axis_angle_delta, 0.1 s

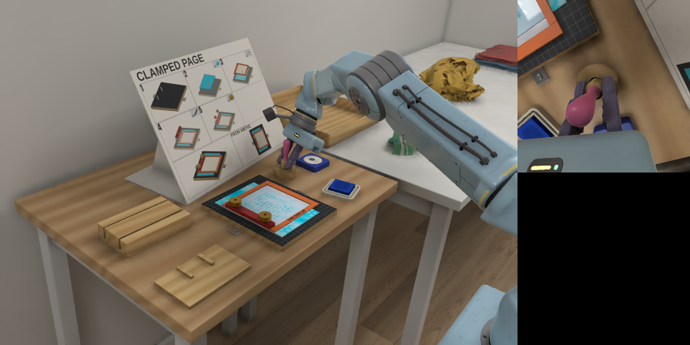R 703 -224 837, 13 48 -87, 96 -26 0, 19. Camera 44 682 1383, 56 -69 -46, -76 -65 5

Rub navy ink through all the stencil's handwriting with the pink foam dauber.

position: 0.0 0.0 0.9; gripper: 0.0
